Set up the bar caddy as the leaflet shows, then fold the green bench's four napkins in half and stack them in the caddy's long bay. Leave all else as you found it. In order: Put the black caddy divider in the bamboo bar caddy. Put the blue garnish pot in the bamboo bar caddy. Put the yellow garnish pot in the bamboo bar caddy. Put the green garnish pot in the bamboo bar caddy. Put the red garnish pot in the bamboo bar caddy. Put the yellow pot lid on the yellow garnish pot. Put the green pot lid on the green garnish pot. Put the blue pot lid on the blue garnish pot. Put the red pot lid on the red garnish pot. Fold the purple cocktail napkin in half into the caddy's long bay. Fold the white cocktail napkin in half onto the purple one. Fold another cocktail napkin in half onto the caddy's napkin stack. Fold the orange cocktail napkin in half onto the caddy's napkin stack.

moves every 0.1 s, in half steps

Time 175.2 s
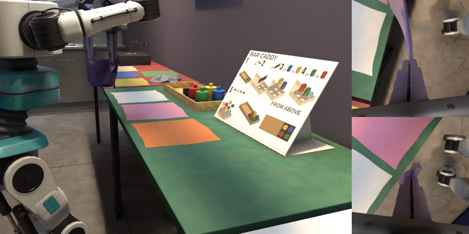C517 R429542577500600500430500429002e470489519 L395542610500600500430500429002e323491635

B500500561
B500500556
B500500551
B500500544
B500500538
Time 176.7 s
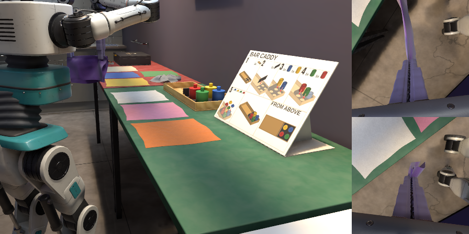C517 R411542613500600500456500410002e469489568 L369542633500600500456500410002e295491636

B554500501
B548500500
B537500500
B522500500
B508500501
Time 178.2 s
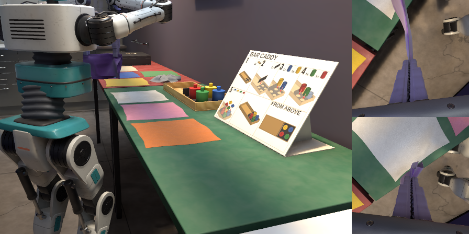C517 R422542638500600500456500410002e480489593 L379542658500600500456500410002e306491661

B508500500
B509500500
B510500501
B510500501
B510500500
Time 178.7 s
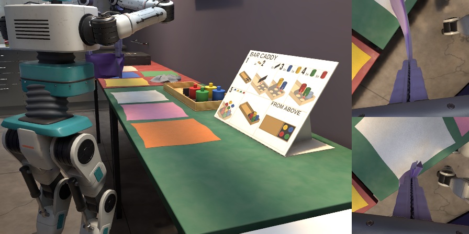C517 R424542643500600500456500410002e482489598 L382542663500600500456500410002e308491666

B510500500
B511500500
B511500500
B511500500
B510500500
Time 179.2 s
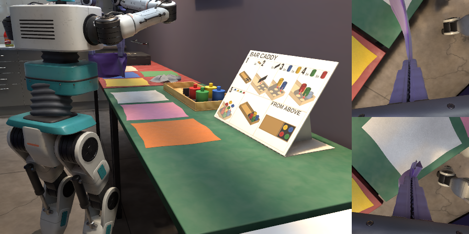C517 R426542649500600500456500410002e485489604 L384542669500600500456500410002e310491671

B510500500
B510500500
B510500500
B509500500
B509500500
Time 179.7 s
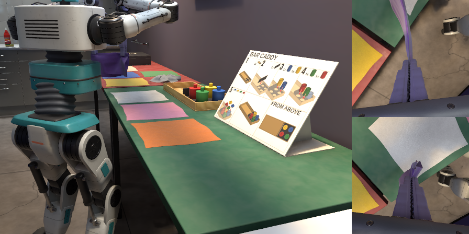C517 R428542654500600500456500410002e487489608 L386542674500600500456500410002e313491676

B508500500
B507500500
B507500500
B506500500
B505500500
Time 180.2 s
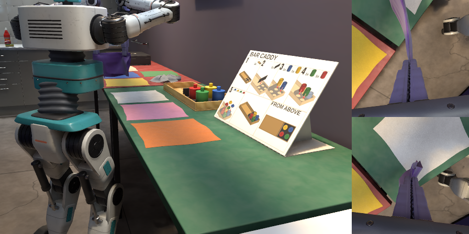C517 R430542657500600500456500410002e488489612 L388542677500600500456500410002e314491680

B505500500
B504500501
B503500501
hold
hold
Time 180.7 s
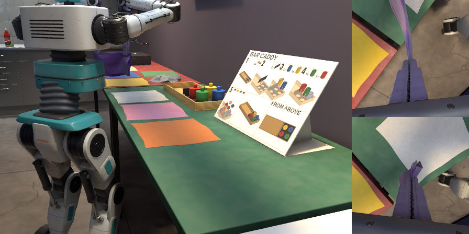C517 R430542659500600500456500410002e489489614 L388542679500600500456500410002e315491682

hold
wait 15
B500500499
B500500493
B500500481
B500500468
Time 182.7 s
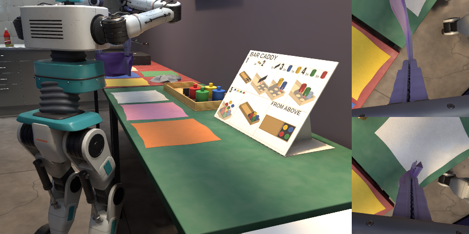C517 R433542658500600500454500411002e490489611 L391542679500600500454500411002e318491683

L503500500 B500500457
R501500499 B500500447
R501500499 L501500499 B500500439
B500500432
R501500499 L501500499 B500500427
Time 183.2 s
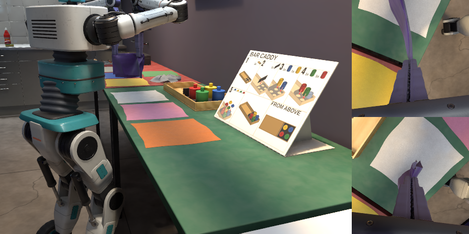C517 R452542642500600500434500425002e496489586 L416542672500600500434500425002e343491693

B500500425
B500500425
B500500426
B500500430
B500500437
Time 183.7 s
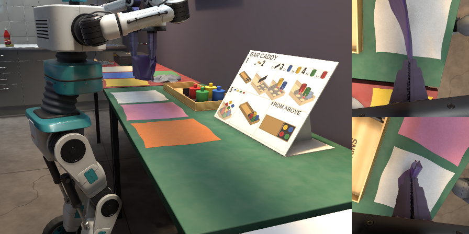C517 R469542618500600501416500446002e496489552 L443542658500600500416500446002e379491698

B500500445
B500500454
L499500501 B500500465
B500500478
R500500503 B500500490
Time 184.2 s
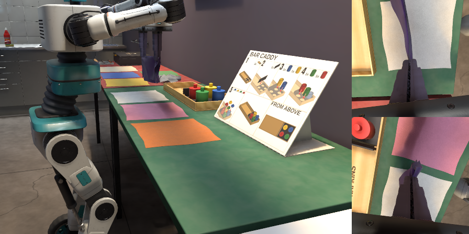C517 R474542606500600501409500458002e491489534 L454542648500600500409500458002e399491696

R499500504 L497500503
L499500501
hold
hold
hold
hold
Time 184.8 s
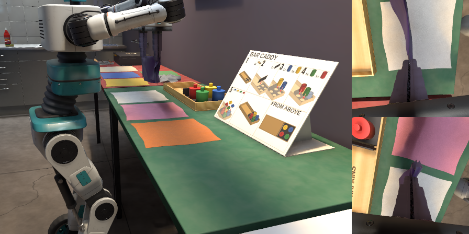C517 R474542606500600500409500458002e491489534 L454542648500600500409500458002e399491696

hold
hold
R513500510501502499500 L513500510501502499500
R526500520501502496500 L528500520501502496500
R537500528501502493500 L541502529503504494500
R544500532503504491500 L547500535503504491500
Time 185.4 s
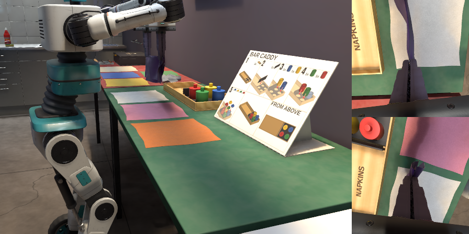C517 R480542611504600501409504459002e491489537 L461542653503600502408503460002e400492696

R550500535506506491500 L553500538503504491500
R551500539506506491500 L557500539504504490500
R553500538504504490500 L557502539504504490500
R554502536504504490500 L557502539504504490500e511494491
R554502534504504490500 L558502538504504490500
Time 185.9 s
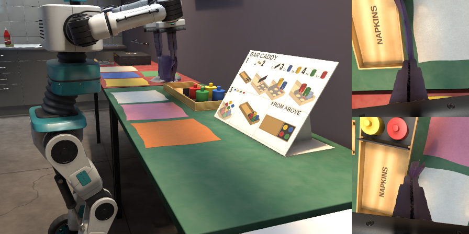C517 R495542621511599504407512464002e489489543 L476542664511599504408511464002e403492694

R557504531504504490500 L560500534504504490500
R558506529504504490500 L561506529504504490500
R560508525504502490500 L562508528504502490500
R560508522504502490500 L564508527504502490500
R560508522504502490500 L565510525503502489500
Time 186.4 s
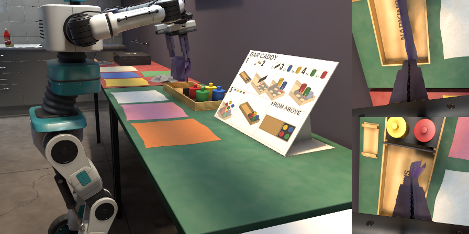C517 R511544628520598507408521467002e488490549 L493544672519598507408520467002e410494690

R561508524504502490500 L565510522504502487500
R560510522503502489500 L564508524506502489500
R558510521504502490500 L564510524504502490500
R558514521504502490500 L564514524504502490500e530502470
R552522521 L558520521503500491500
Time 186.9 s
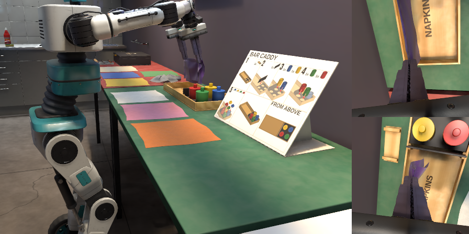C517 R527547634528596509409529469002e485492556 L511547678527596509409529469002e418496682

R545530517501500496500 L550528518501500493500
R535534513501500496500 L540536514
R526534508 L530536510
R517528506 L520528506501500499500
R511520506 L513520504
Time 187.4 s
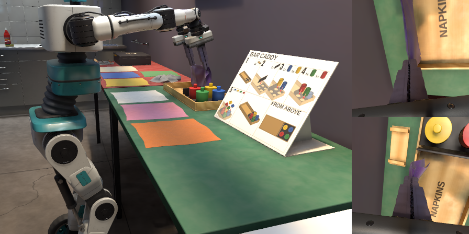C517 R535556637529595510410531470002e483498562 L519556681529595510410531470002e424500675

R506510503 L506512503
hold
hold
hold
hold
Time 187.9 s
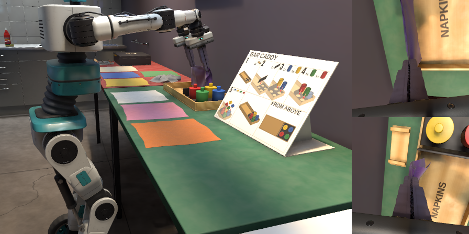C517 R535557637530595510410531470002e483498562 L520557681529595510410531470002e425501674

hold
hold
hold
hold
hold
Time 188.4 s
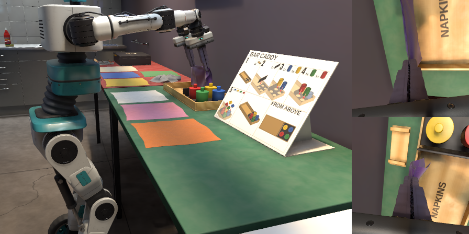C517 R535557637530595510410531470002e483498562 L520557681529595510410531470002e425501674

R501506501 L500506500
R503512500 L501512501
R503520500 L501520501
R503522500 L501524499500498500500
R500522500500498500500 L497524497
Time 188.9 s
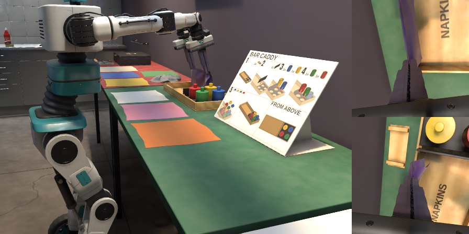C517 R536561637530595510410531469002e483500563 L520561681529595510410531469002e425503674

R497522500 L493522496
R493522499501498499500 L489520497501498499500
R489520497 L484520496
R484518496501498499500 L480518494
R482516493 L480516494499498499500
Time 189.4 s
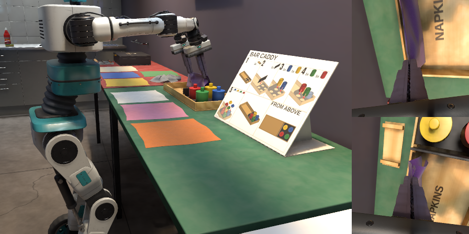C517 R533566636530595511411532468002e485503559 L517566680530595511411532468002e421506680

R482516493 L480516494
R482516493500498500500 L479516493e479498521
R480516494 L479516493501500499500e482502521
R479516493 L479514493e480506520
R479516493501500499500 L479516493500498500500e483506517
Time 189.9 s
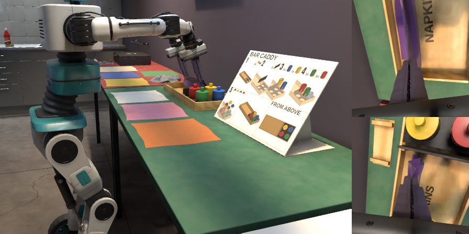C517 R528571634531595512411533467002e488504554 L511570678532594512412534467002e416507686

R482516493500498497500 L479516493e485504516
R482516493 L480516492
R480516494 L480514492
R482514493 L479516493499498499500
R482514493501500499500 L479516493500498497500
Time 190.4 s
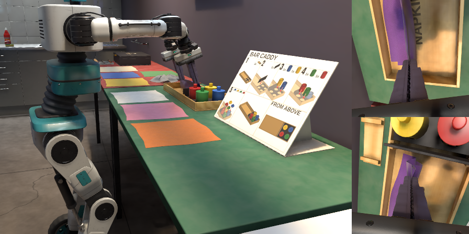C517 R522575633532594512412534466002e489505550 L505575676532594512412534466002e411509690

R480514494 L479516493
R480516494 L479516493
R482516493500498500500 L479516493
R482516493 L480514494501500499500
R480516494500500497500 L480514492
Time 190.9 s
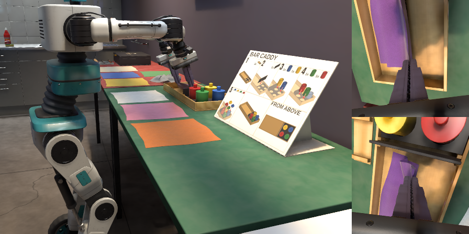C517 R517580631533594513413535466002e490507548 L499579674533593513413536466002e407511693

R480516494 L480516492
R482514493501500499500 L482516493
R482516493 L480516494501500499500
R484514493 L482514496
R487512496500500497500 L486514494
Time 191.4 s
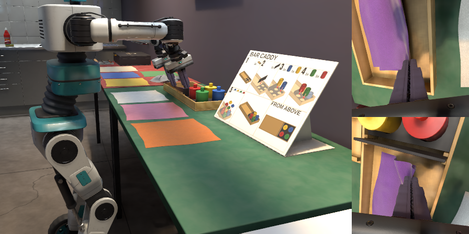C517 R512583629534593514413537466002e491508546 L494583672534593514413537466002e403513696

R489510497 L491510497499500499500
R491508497 L493506499
hold
R500500500
hold
L500500500501500499500
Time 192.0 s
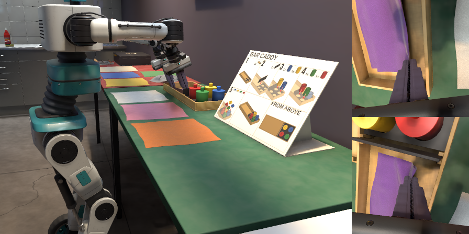C517 R511585628535593514414537466002e491509545 L493585672535593513414537466002e402514696

hold
hold
R500500500500500500514 L500502500500500500514
hold
L500500500
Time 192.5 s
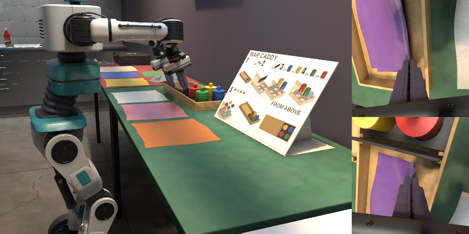C517 R511585629535593514414537466010e491509546 L493585672535593514414538466002e402514696

hold
hold
hold
hold
hold
R493486499 L494486497
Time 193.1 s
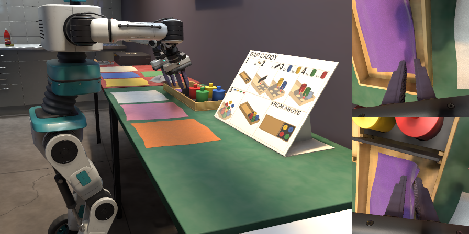C517 R510585628535593514414537466016e491509546 L492585672535593514414538466016e402514696

R484472496 L486472494
R479458493 L479460493500498503500e490474507
R476452490499498501505 L476454493499498504505e490470507
R472452489499500504500 L472452492499500504500
R465458490497500509513 L466458492497500509513
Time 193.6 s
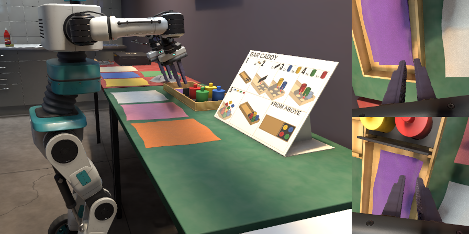C517 R504573626533593514413536466029e491503543 L486573670533594513413535465018e399508698

R452474492494500511500 L455472492496500513500
R441492492494502514507 L443492492494502514509
R433504490493502516500 L435502492493502516500
R431508490493502516508 L433506490494502517508
R431508490494502517500 L433506490494502517500
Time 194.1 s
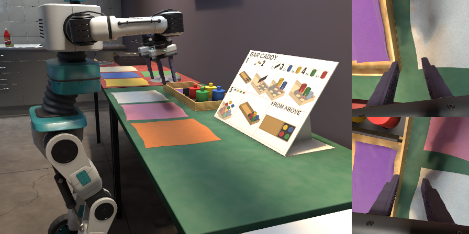C517 R486571624520598508409522465044e491501545 L469571667520598508409521465045e393506701

R433506490494502517508 L432506492494502517507e472496511
R433508490493502516500e496502513 L433508493494502517500e472494511
R433512490493502516504e496502513 L436512490493502516504
R438516489494502514500 L439518490493502516500
R442524488496500513500 L443524489496500513500
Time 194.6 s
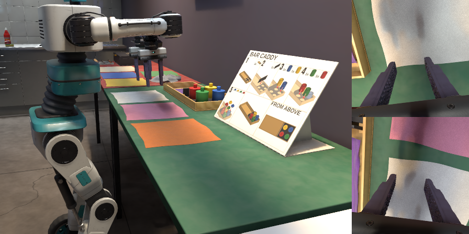C517 R469575621506600502406507466056e490503548 L452575665506600502406506466056e385506704

R448534488497500509500 L450534488497500509500
R453540488497500506500 L455540486499500507500
R462538487497500506500 L462538487497500506500
R469534489 L469532489
R476526493500500503500 L476526493499500504500
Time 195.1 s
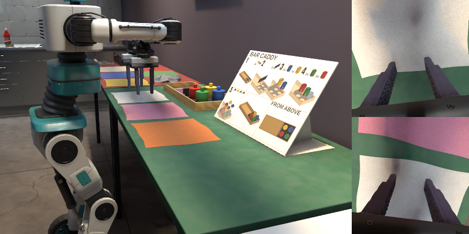C517 R458585618501600500406501466056e489509550 L441585662501600500406501466056e380510706

R483520494500500503500 L484518496
L493508496
R499502499
L500500500
R500500500
hold
R500504500 L501504501
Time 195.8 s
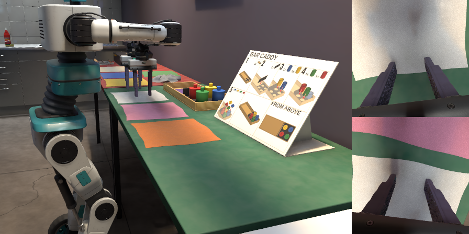C517 R456586617500600500406501466056e489511550 L440586661500600500406500466056e379511706

R501510501 L504510501
R503514500 L504514501500502500500
R504516499500502500500 L504516501
R506516500 L507516501500502500500
R504516501500502500500 L507516501
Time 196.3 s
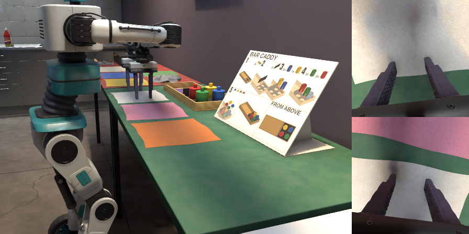C517 R457590617500600500406500467056e489513550 L441590662500600500406500467056e381513706

R503514500 L504514501
R501508499 L501508501
L501506501
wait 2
R500504500
R500504500500500500492 L501506501499502501493
